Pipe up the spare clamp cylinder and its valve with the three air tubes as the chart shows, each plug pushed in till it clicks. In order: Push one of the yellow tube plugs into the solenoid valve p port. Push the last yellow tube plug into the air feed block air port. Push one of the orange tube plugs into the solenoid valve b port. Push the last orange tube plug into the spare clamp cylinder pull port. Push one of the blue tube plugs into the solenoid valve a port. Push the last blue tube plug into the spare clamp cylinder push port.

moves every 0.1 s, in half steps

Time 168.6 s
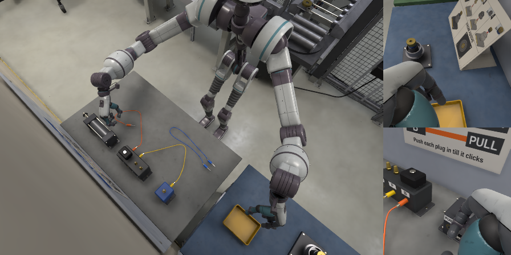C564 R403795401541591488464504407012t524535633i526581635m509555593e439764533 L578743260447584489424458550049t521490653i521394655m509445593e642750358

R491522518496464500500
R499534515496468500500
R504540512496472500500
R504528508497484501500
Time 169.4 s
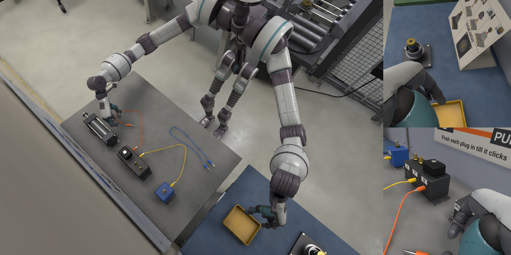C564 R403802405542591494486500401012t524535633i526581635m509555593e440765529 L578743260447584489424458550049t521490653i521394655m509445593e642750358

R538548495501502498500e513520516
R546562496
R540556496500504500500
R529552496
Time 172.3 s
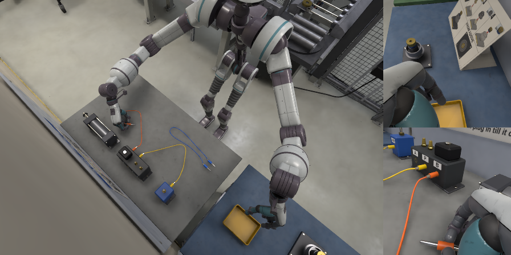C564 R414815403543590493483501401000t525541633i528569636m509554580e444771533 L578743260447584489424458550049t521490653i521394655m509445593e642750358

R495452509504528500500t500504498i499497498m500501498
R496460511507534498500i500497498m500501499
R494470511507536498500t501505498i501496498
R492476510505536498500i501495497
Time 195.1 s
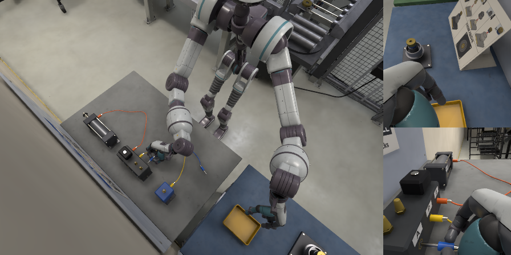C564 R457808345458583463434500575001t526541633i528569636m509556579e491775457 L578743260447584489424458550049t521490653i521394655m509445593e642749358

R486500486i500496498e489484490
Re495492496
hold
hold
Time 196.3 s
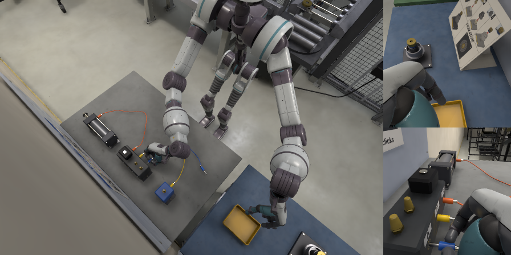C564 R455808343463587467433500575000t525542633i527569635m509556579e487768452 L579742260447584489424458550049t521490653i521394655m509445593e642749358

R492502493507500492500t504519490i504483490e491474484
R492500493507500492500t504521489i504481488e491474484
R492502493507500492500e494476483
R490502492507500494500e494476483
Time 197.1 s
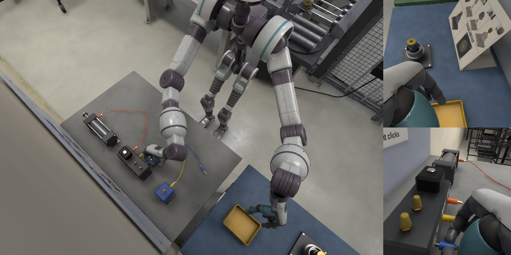C564 R453808340468590472433499574000t525542633i527569635m509555579e483759448 L579742260446584489424458550049t521490653i521394655m509445593e642749358

R488504491e494482487
R486502491e495482490
R486502491e496480488
R488504491e496480488
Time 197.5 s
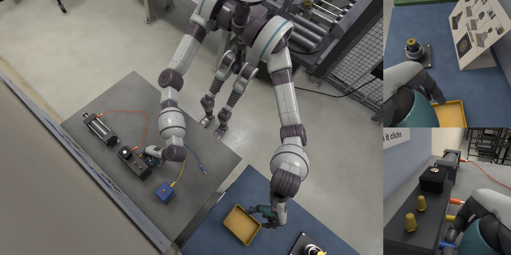C564 R452808339468591472433499574000t525542633i527569635m509555579e482756447 L579742260447584489424458550049t521490653i521394655m509445593e642749358

R488504491501502498500e496482488
R487504489e497480486
R485504488t502520490e499480487
R483504487e500480487
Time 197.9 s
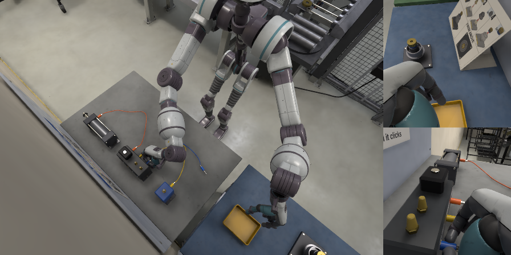C564 R452808339468591472433499574000t523543632i527569636m509555579e481754446 L579742260446584489424458550049t521490653i521394655m509445593e642750358

R483504487e502484488
hold
hold
hold
hold
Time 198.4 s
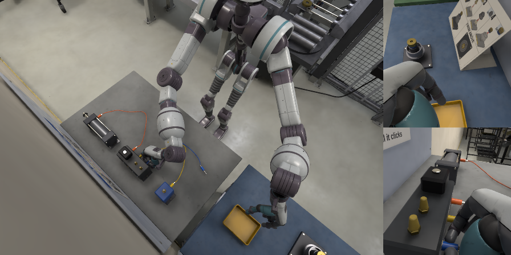C564 R452808338468591472433499575000t521543632i527569636m509555579e480752445 L579742260446584489424458550049t521490653i521394655m509445593e642750358

R485506488e500482489
R483506487e499476487
R483506487e500478487
R483506487e502486488
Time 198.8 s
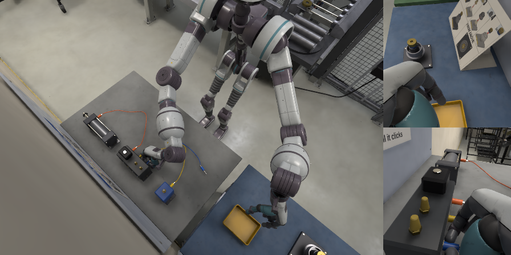C564 R451808338468591472433499575000t520543632i527569636m509555579e479750444 L579742261446584489424458550049t521490653i521394655m509445593e642749358

hold
hold
hold
R491502495
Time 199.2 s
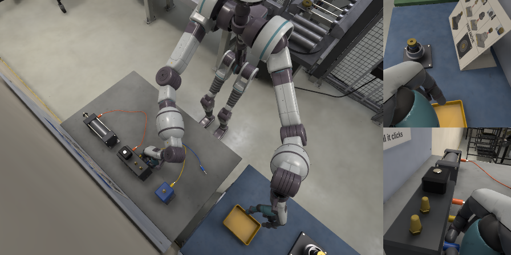C564 R451808338468591472433499575000t520543632i527569636m509555579e479750444 L579742260446584489424458550049t521490653i521394655m509445593e642750358

R496502499t505515494i503484491e490492503
R498502499501500498500t502505498i501494497e491490501
Rt499500500i499500500
Rt499499500i499501500
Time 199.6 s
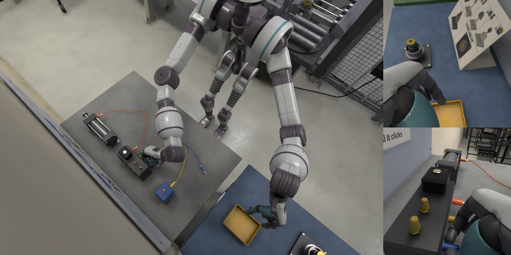C564 R451808338468591472433500575000t520542632i527569636m509555579e477749445 L578742260447584489424458550049t521490653i521394655m509445593e642750358

Ri500501500
Rt501499500i500501500
R498502499500500500500t500497500i499503500
Rt502492502i499509500m500499504
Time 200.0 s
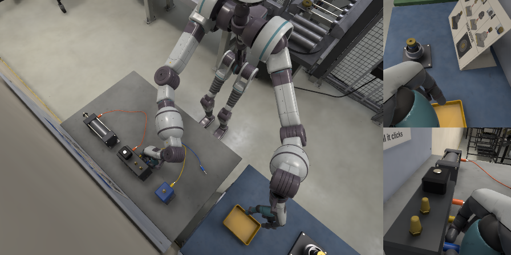C564 R451808338468591472433500575004t519540632i527572636m509555579e477749445 L578743260447584489424458550049t521490653i521394655m509445593e642750358

Rt504489501i499513499m500499508
Rt504494500i499509499m500498509
Rt502500500i499503500m500500508
Rt502502500i500499500m500500505
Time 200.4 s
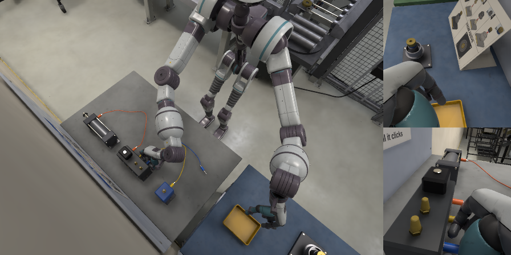C564 R451808338468591472433500575015t523532633i526583635m509553589e477749445 L578743260447584489424458550049t521490653i521394655m509445593e642750358

Rt502502500i500498500m500501504
Rt502501500
R500502500t502501500
R508504507497500501500
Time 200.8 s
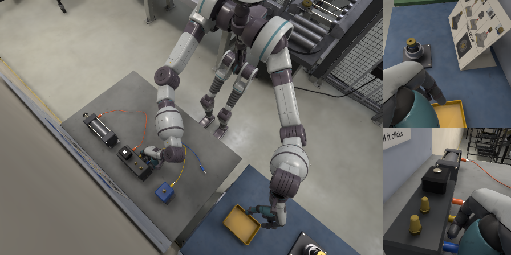C564 R452808338468591472433500575013t524534633i526581635m509554593e477749445 L578743260447584489424458550049t521490653i521394655m509445593e642750358

R515506516495498502500t502500500
R518506521494498504500
R516502519496498505500t499501500
R511502510
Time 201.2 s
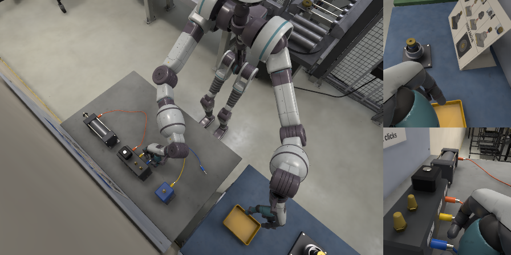C564 R455809342466589468432500573013t525535633i526581635m509554593e474753450 L578743260447584489424458550049t521490653i521394655m509445593e642750358

R505504504
R503502499500500500500
Rt500503500i500497500
R500498500t500504500i501495500
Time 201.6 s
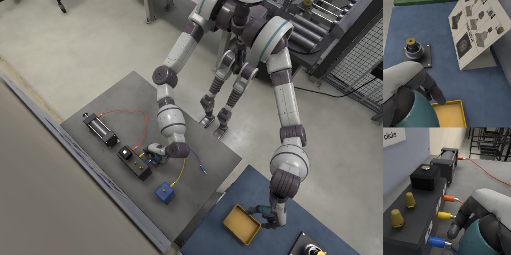C564 R455809342466589468432500573010t524536633i526579635m509554593e474754450 L578743260447584489424458550049t521490653i521394655m509445593e642750358

Rt500504500i501495500
Ri501495500
Rt500502500i500495500
Rt500502500i500495500
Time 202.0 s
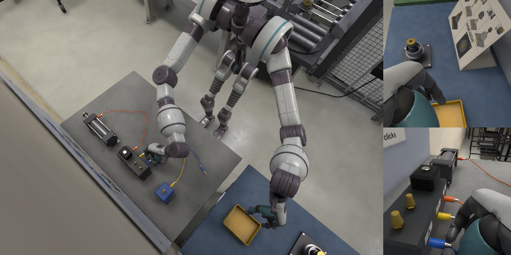C564 R455809342466589468432500573003t524540633i527573635m509554593e474753450 L578743260447584489424458550049t521490653i521394655m509445593e642750358

Rt500503500i500495500
Rt500504500i501495500
Rt500504500i501495500
Rt500504500i500500499
Rt501507497i501492496m500500498
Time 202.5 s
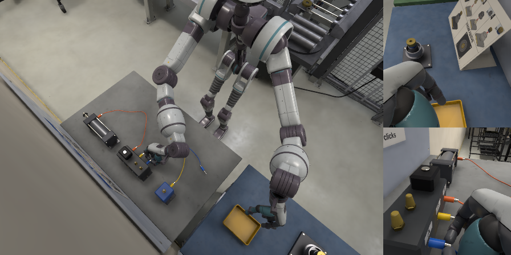C564 R455809342466589468432500573000t524543634i528569636m509554593e474753450 L578743260447584489424458550049t521490653i521394655m509445593e642750358

Rt502515492i503485491m500499496
Rt503521488i504479487
Rm500500496
R499500497m500500496
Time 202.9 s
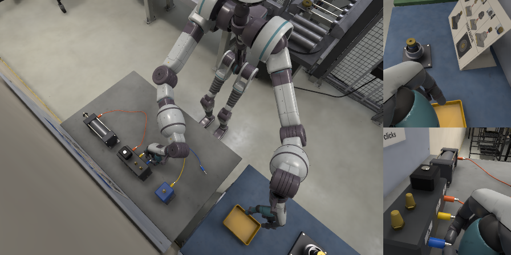C564 R455809342466589468432500574000t524545633i528567635m509554588e474754450 L578743260447584489424458550049t521490653i521394655m509445593e642750358

R496500494t503519490i503482489m500500496
R493498491t503520489i503480488m500500496
R490498488m500500496
R488500487t504520489i504480487m500500496
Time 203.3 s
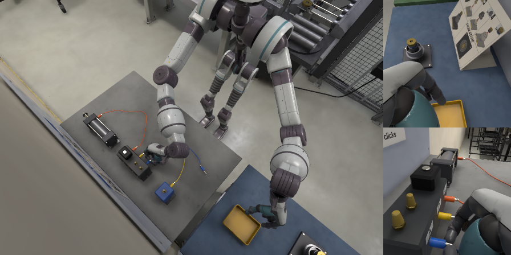C564 R455809342466589468432500574000t522545633i528567635m509554583e475753449 L579742260447584489424458550049t521490653i521394655m509445593e642750358

Rm500500497
hold
R489500490m500501498
hold
R492500493t505517491i504483490m500502499
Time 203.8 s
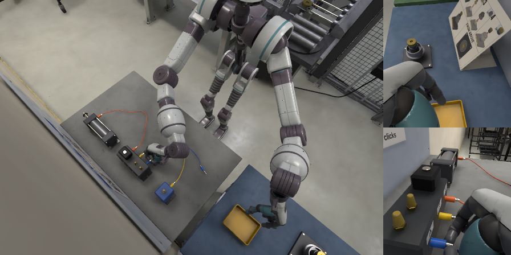C564 R455809342466588468432500574000t522546633i527567635m509555579e475753449 L579742260446584489424458550049t521490653i521394655m509445593e642750358

R495500496500500500500t504514493i503485492m500501499
R498500499501500498500t504512494i503487493m500500501
Rt503504497i501498497m500499506
Rt502494499i499509499m500501509
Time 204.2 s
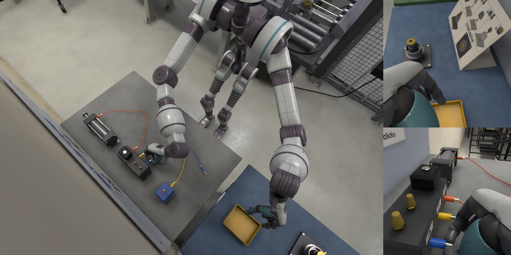C564 R455809342466589468433501574000t523544633i527568635m509555582e474754450 L578743260447584489424458550049t521490653i521394655m509445593e642750358

Rt501491500i498513500m500499511
Rt501490501i498513501m500499509
Rt500494501i499507501
Rt500499500i500501500
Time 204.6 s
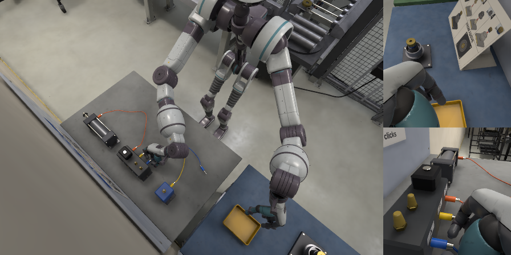C564 R455809342466589468432501574012t524535633i526581635m509554593e474753450 L578743260447584489424458550049t521490653i521394655m509445593e642750358

Rt500501500
R500500500
Re517526506
Re533546508
Re540550508
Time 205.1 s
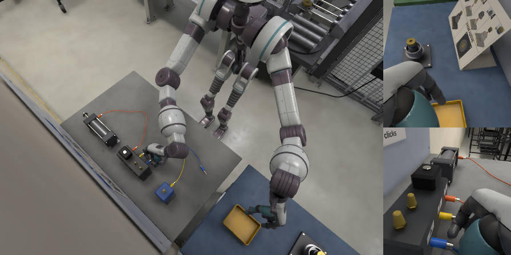C564 R455809342467589468432501574011t524536633i526581635m509554593e478758451 L578743260447584489424458550049t521490653i521394655m509445593e642750358

Re540544506
Re543544505
R499502502e545542504
Re548538503
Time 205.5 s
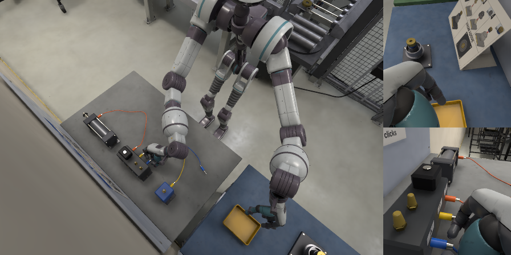C564 R455809342468589468432501574011t524536633i526581635m509554593e487767452 L578743260447584489424458550049t521490653i521394655m509445593e642750358

Re551534502
R505494504e537528503
R512472513e497510509
R522452521e486506514
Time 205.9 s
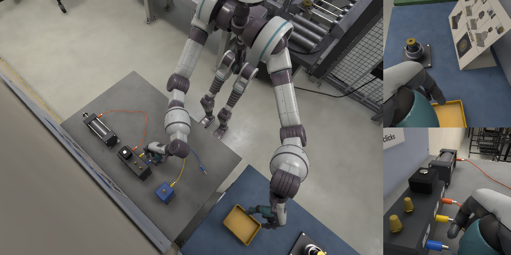C564 R457805344467589468432501574011t524536633i526581635m509554593e492772453 L578743260447584489424458550049t521490653i521394655m509445593e642750358

R527444525499500502500e545534510
R529450530e602558506
R534448534e623556501
R539438540e624542499
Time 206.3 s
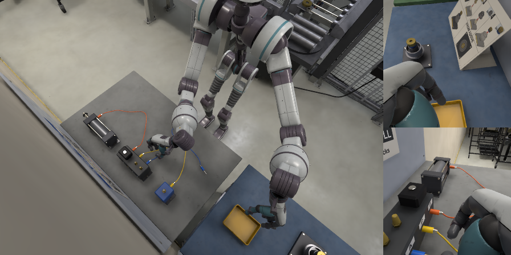C564 R463793350468589467432502573011t524536633i526581635m509554593e508782454 L578743260447584489424458550049t521490653i521394655m509445593e642750358

R541434545e618530497
R540436549e606520496
R535444543e589510496
R526458533e560504499
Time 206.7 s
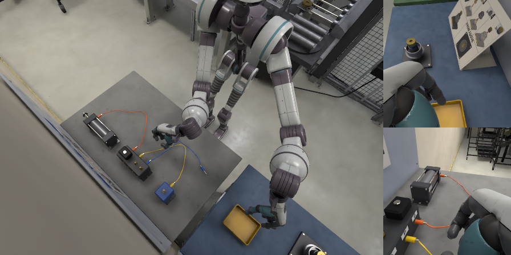C564 R471779360468589467432502573011t524536633i526581635m509554593e530786454 L578742260446584489424458550049t521490653i521394655m509445593e642750358

R516478519e530502500
R506494507501502503500
R500500500
hold
